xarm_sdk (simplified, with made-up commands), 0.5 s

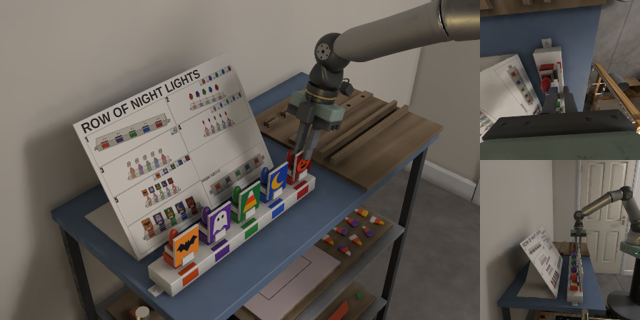R 660 52 988, 15 31 -94, -89 45 0, 14. Base. Camera 493 1015 1703, 24 -76 -61, -95 -30 0
arm.set_servo_cartesian([659.8, 51.8, 988.1, 179.9, 20.2, -116.6])
arm.set_gripper_position(107)
base.move(0.0, 0.0, 0.0)

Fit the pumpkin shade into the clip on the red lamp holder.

arm.set_servo_cartesian([655.0, 50.8, 1003.1, 183.0, 20.3, -115.5])
base.move(0.1, 0.0, 0.0)
